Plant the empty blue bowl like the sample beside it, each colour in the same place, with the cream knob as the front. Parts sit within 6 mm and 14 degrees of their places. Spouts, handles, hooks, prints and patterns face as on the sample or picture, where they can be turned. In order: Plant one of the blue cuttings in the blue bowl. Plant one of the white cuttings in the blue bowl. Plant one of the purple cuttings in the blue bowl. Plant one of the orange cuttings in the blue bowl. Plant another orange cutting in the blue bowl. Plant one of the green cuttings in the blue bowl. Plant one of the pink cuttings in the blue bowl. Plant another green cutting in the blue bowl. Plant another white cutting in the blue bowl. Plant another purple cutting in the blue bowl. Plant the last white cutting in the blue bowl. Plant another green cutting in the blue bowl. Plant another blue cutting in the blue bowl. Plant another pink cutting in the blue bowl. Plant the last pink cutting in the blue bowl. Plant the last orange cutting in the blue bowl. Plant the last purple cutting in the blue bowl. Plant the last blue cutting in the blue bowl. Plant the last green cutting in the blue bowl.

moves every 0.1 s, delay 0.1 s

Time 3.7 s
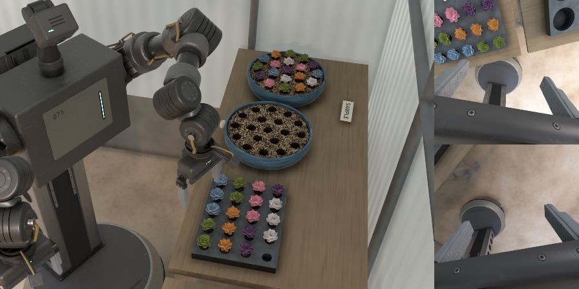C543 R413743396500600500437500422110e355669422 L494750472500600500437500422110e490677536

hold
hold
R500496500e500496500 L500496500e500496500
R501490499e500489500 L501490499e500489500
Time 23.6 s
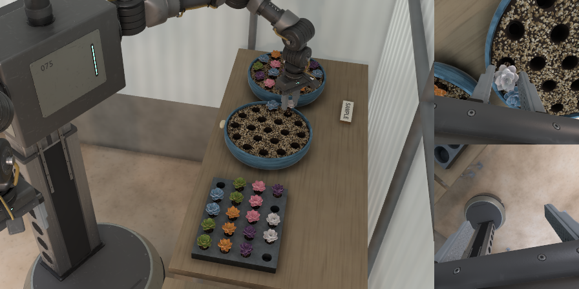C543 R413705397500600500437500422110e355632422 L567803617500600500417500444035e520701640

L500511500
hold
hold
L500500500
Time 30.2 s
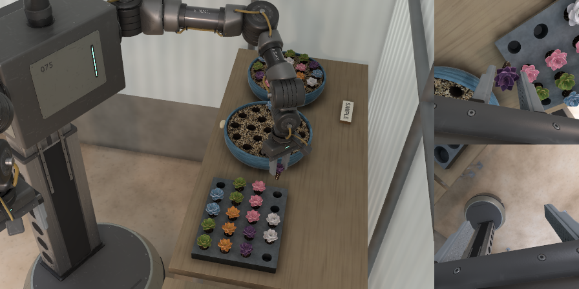C543 R412705397500600500437500422110e355632422 L550792543501600499418500443033e533698594

L492482558501497501500
L492486560501497501508
L491490560500497500500e486493559
L490493561500497500500e483494559
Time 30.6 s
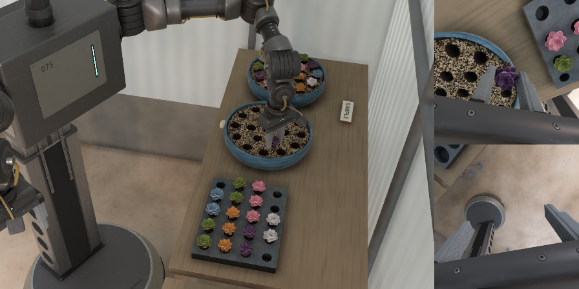C543 R412705397500600500437500422110e355632422 L547787566500600499420500440033e530695616

L490495561500497500500
L491496561501496500500
L492499561501496500500
L491500560500497501500
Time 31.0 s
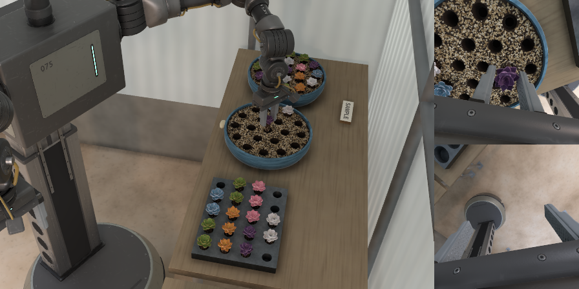C543 R412705397500600500437500422110e355631422 L544786589500600500423500436033e522695637

L491501561500497501500
L491502561500497500500
L491503559501496500500
L492504555500496500500
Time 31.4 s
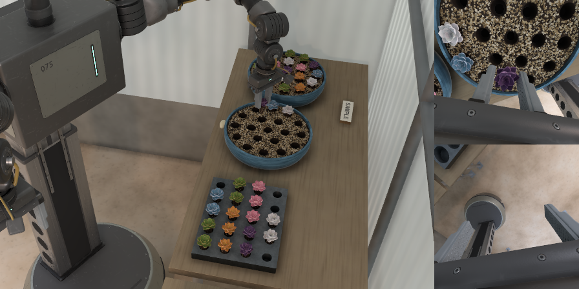C543 R412705397500600500437500422110e355631422 L541787611500600500426499433033e509697655

L493504544500497500500
L495503531
L497502517501499500500
hold
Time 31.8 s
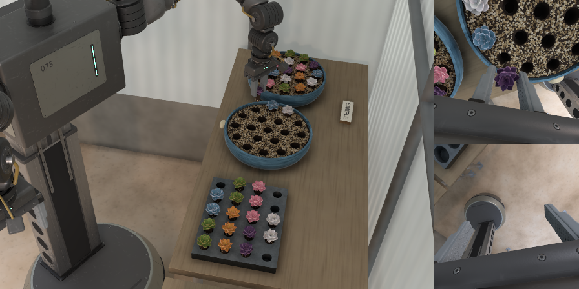C543 R412705397500600500437500422110e355631422 L539788622500600500428500431033e500699664

L500500502
hold
hold
L500510500
L500520500
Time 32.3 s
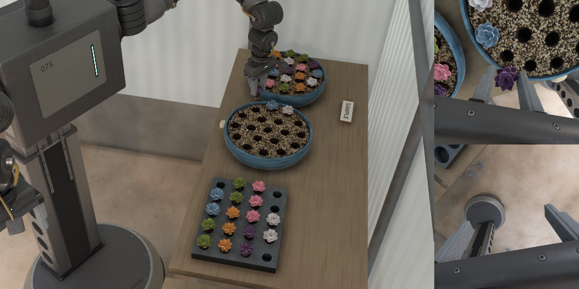C543 R412705397500600500437500422110e355631422 L539788623500600500428500431033e501699663

L500530500
L500533499
L500531500
L499525500
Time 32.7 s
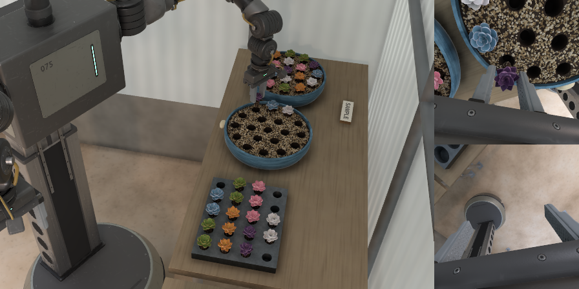C543 R412705397500600500437500422110e355631422 L539799623499600500428500431033e504700661

L500517500
L500511500
L500505499
hold
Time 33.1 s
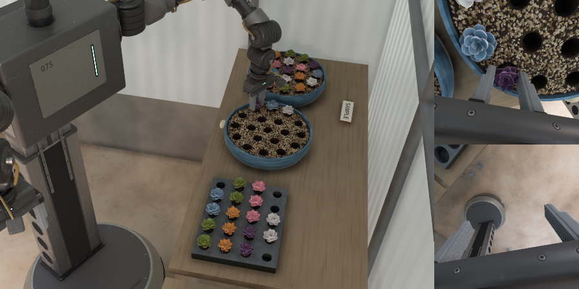C543 R412705397500600500437500422110e355631422 L539805623500600500428500431033e505701659

hold
hold
L500500500500500500513
hold
hold
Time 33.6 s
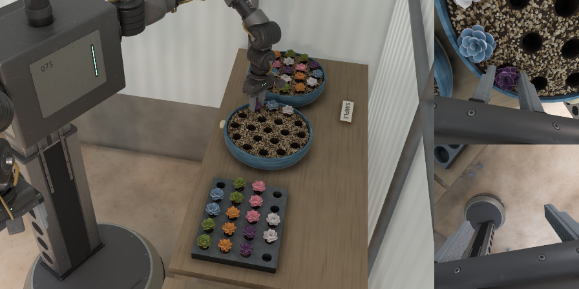C543 R412705397500600500437500422110e355631422 L539806623500600500428500431040e505701659

hold
hold
hold
L499499500
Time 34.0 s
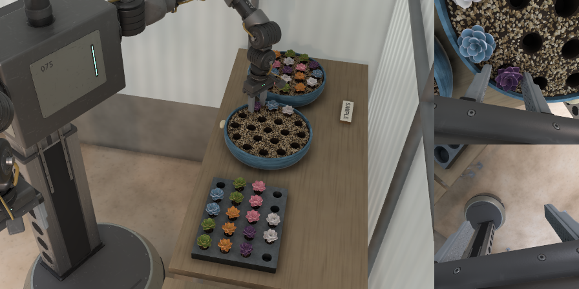C543 R412705397500600500437500422110e355631422 L539806623500600500428500431046e505701659

L499491500
L499482498
L497474484
L494473468
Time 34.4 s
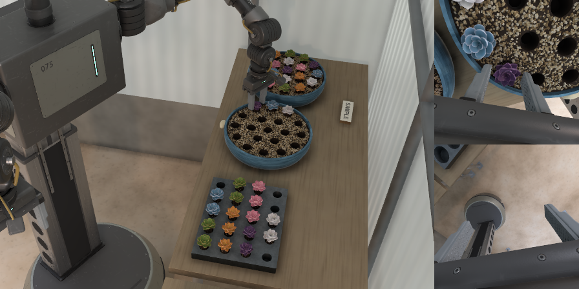C543 R412705397500600500437500422110e355631422 L538799619500600500428500431046e504700660

L491478451500501500500
L490486442500501500506e528495471
L489493437500502500500e534494462
L489496436500503500500e535493455
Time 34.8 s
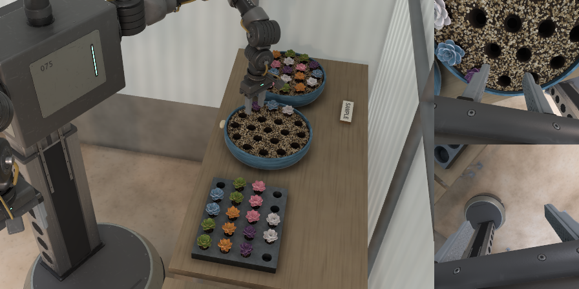C543 R412705397500600500437500422110e355631422 L534794598500600500426500432052e513698650

L488498437500503500500e534495450
L488498437500503500500e532496446
L488500437500503501500e529497442
L488500437499503501500e525498442
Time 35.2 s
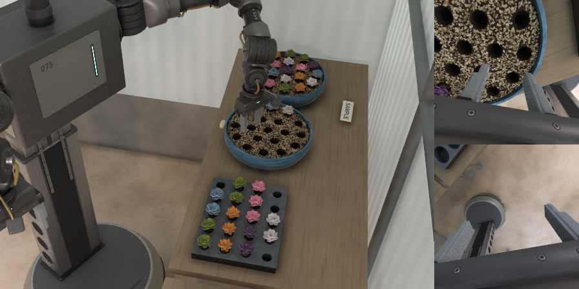C543 R412705397500600500437500422110e355631422 L530793577500600500424500435052e525696630

L488501436499503500500
L488501436499503500500
L488503436500503500500
L488503437500503500500
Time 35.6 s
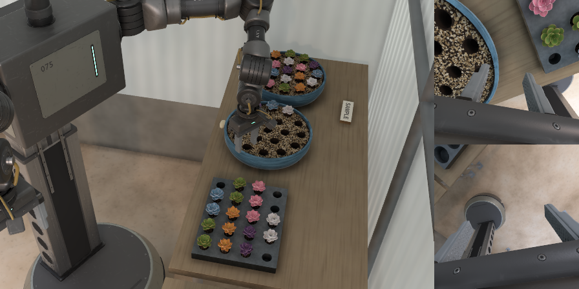C543 R412705397500600500437500422110e355631422 L525794550500600500421500438052e532697606

L488505437500503500500e505502433
L488506437500503500500
L489506438499503500500
L488507438499503500500
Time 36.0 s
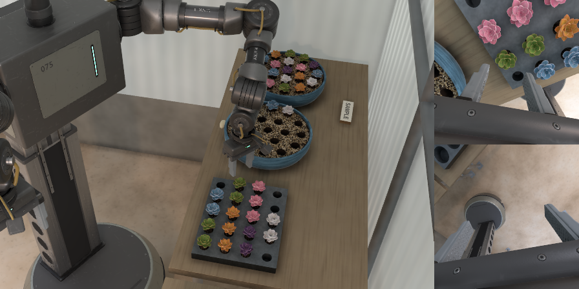C543 R412705397500600500437500422110e355632422 L521796526500600500419500441052e533699581

L489509442499503500500
L490511448500503500500
L493510461
L495508474500502500500
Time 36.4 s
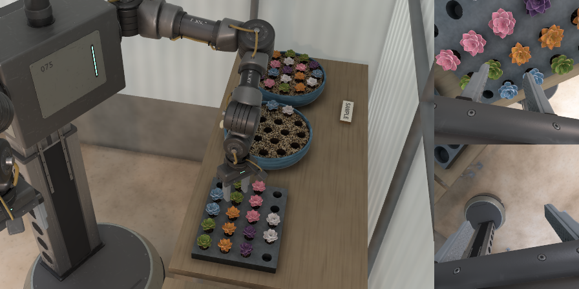C543 R412705397500600500437500422110e355632422 L517800508499600500417500444052e528703562

L498504488
hold
hold
L500500501
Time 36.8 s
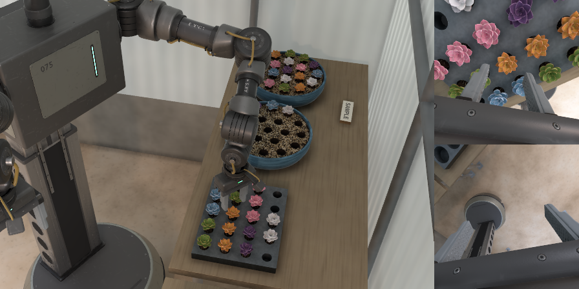C543 R412705397500600500437500422110e355632422 L517801506500600500417500445052e527704559

hold
L500504500e499500497
L500512500e498504496
L500520500
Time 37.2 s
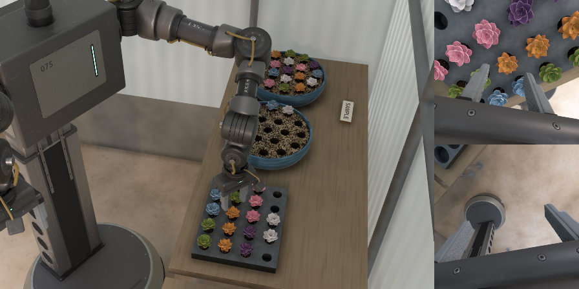C543 R412705397500600500437500422110e354631421 L517802506500600500417500445052e527704558

L500527500
L500525500500500499497
L500520500
L500512500
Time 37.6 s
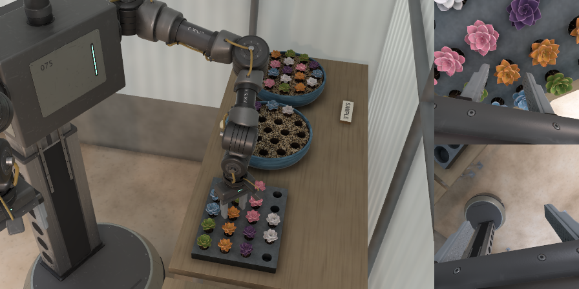C543 R412705397500600500437500422110e354631421 L517812506500600500417500445049e525710557

L500505500499500500497
hold
L500499500500500500497
hold
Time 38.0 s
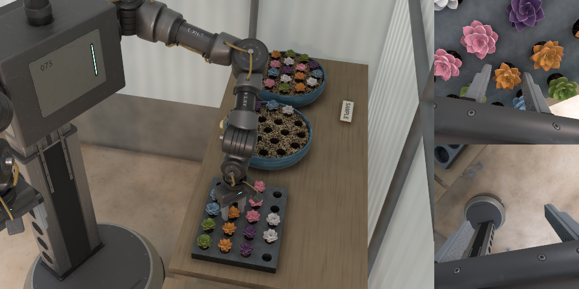C543 R412705397500600500437500422110e354631421 L517813506500600500417500445043e525711557

L500500500500500500497
hold
L500500501500500500497
hold
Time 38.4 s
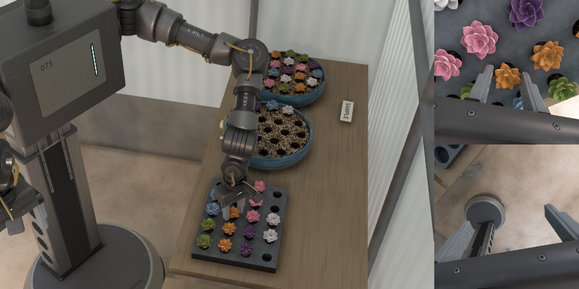C543 R412705397500600500437500422110e354631421 L517813506500600500417500445038e525711557

hold
L500500500500500500497
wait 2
L500492500
L500483501500500500497
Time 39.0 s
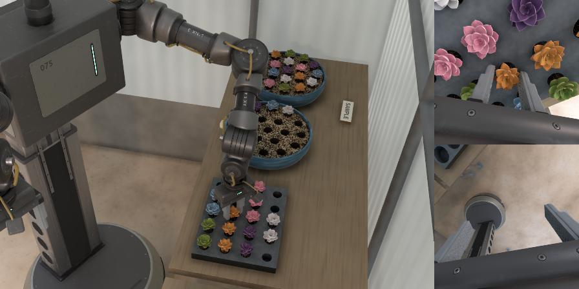C543 R412705397500600500437500422110e354631421 L517812506500600500417500445035e525711557

L503468504500500500496
L506458512500500500508
L514456524e513468529
L520463536500500501508e514470539
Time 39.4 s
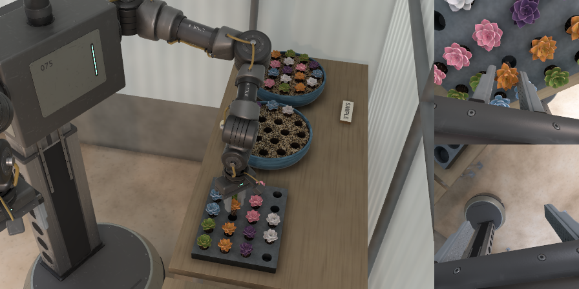C543 R412705396500600500437500422110e355631422 L519798510501600499417500445033e529702563

L526472546
L529478549
L529485551
L529488551
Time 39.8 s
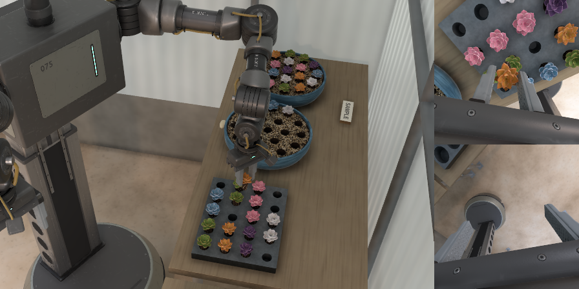C543 R412705397500600500437500422110e355631422 L530790528500600499417499445032e533694583

L530490551e501489550
L530493552
L530495552
L530496552
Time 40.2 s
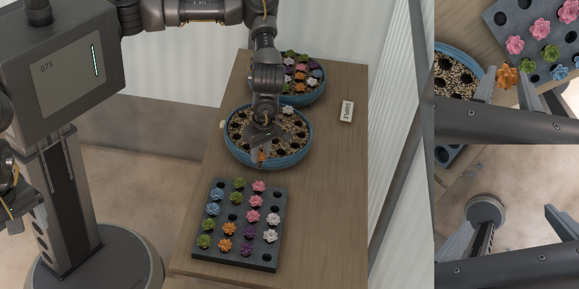C543 R412705397500600500437500422110e355631422 L541787547499600499417499445032e533692601

L531497552
L530498552
L530499552e491498535
L530499551
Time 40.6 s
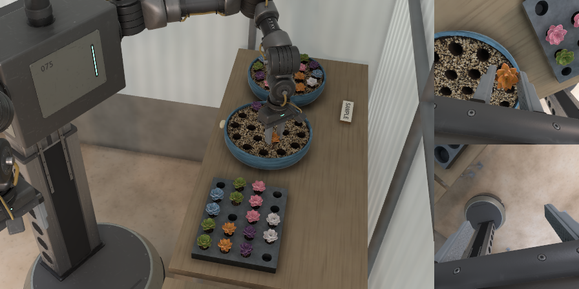C543 R412705397500600500437500422110e355632422 L552786567499600500417499445032e530692617

L530500551
L530502552
L530502552
L530503551
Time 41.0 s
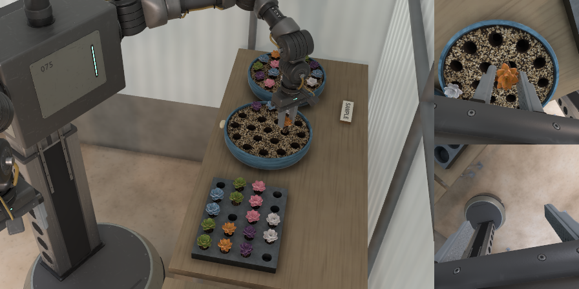C543 R412705397500600500437500422110e355632422 L563786584499600499417499445032e526692627

L528503548e496501512
L525504543e498500508
L518503532
L512502520
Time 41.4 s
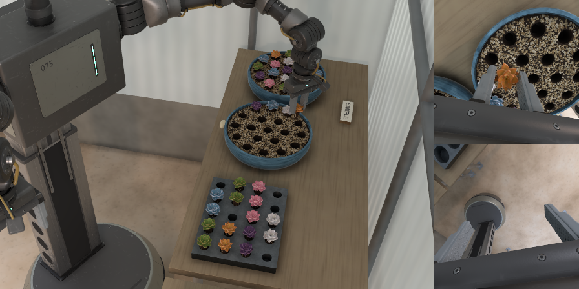C543 R412705397500600500437500422110e355631422 L573788602499600499417499445032e525693630

L506500510
L502500504
hold
hold
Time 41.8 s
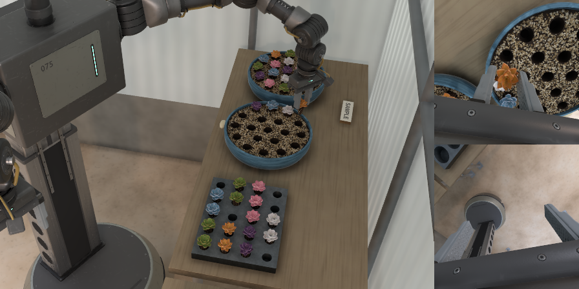C543 R412705397500600500437500422110e355631422 L575788605500600500417500445032e525693630

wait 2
L500509499
L500520499
L500530500
L500533500500500499500
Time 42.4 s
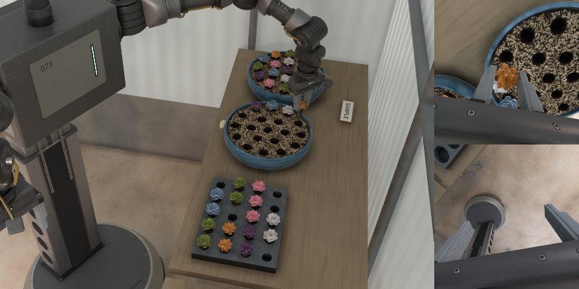C543 R412705397500600500437500422110e355631422 L575794605499600500417499445032e526696628

L500531500
L500525500
L500518500
L500511500
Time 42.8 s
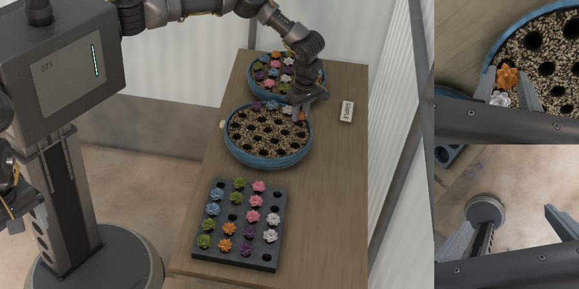C543 R412705397500600500437500422110e355631422 L575803605500600500417500445032e527702626

L500505500
hold
L500500500
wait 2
L500500500500500500514
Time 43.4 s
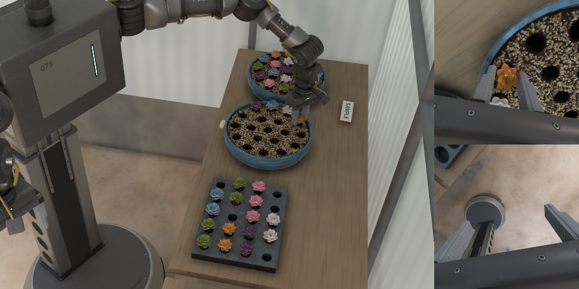C543 R412705397500600500437500422110e355631422 L575805605500600500417500445032e527703625

hold
hold
hold
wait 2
L499495500
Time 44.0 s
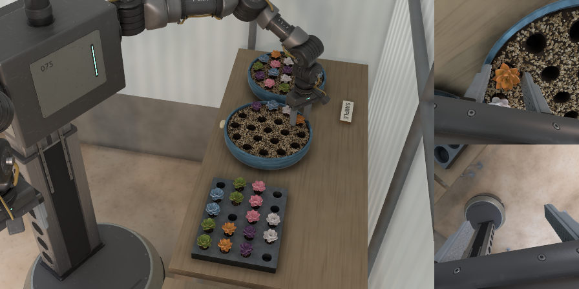C543 R412705397500600500437500422110e355631422 L575805605500600500417500445046e527703625

L499487500
L496478492
L489473479
L481475464
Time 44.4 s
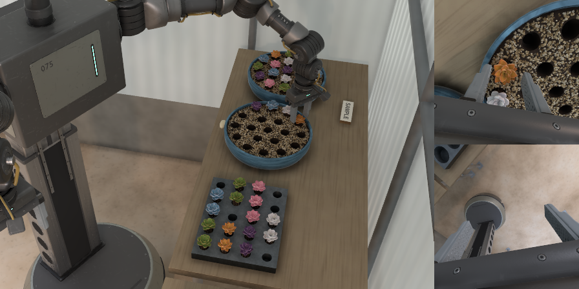C543 R412705397500600500437500422110e355631422 L574799602500600500417500445046e526699628

L474482452
L471490447500500501506
L470495443
L470497443
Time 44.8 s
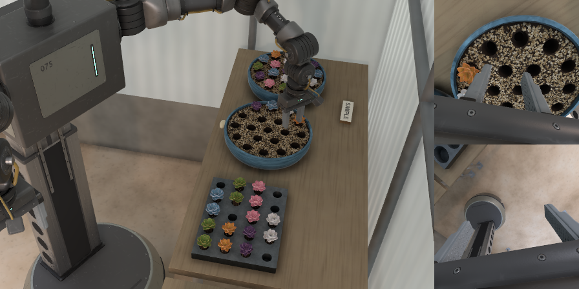C543 R412705397500600500437500422110e355631422 L562794580500600500417500445052e528697624

L470498444
Re500500501 L470498445e510499467
L469499444e509498463
L470500443500500500500
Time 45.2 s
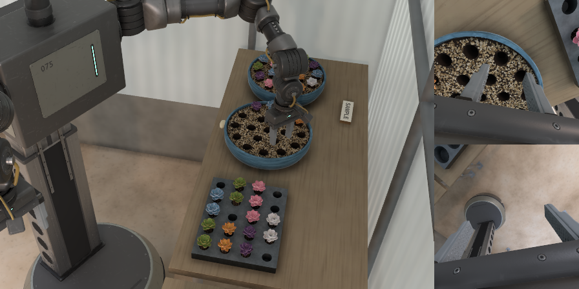C543 R412705397500600500437500422110e355631422 L550793559500600500417500445052e531697612

L470501443
L470502443
L470503445
L470503445e501504449
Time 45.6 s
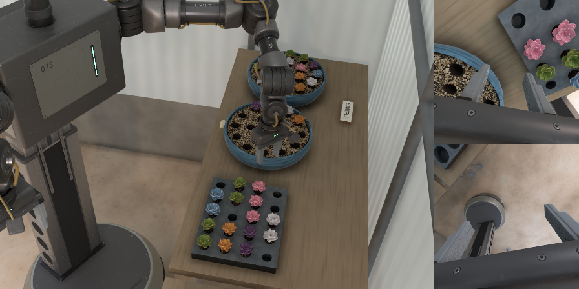C543 R412705397500600500437500422110e355631422 L539794538500600500417500444052e533699595

L470503444e498504447
L470503444e495503446
L470505444
L470506444
